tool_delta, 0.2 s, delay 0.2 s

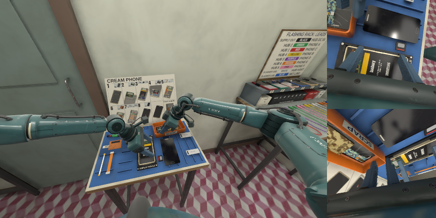R -5 419 404, -48 87 7, -16 -1 -99, 19. L -63 449 322, 56 82 11, 19 0 -98, 77. Base. Camera 483, 0 58 82, 100 0 0

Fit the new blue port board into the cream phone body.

R503516498481495466500 L500500500500500500501
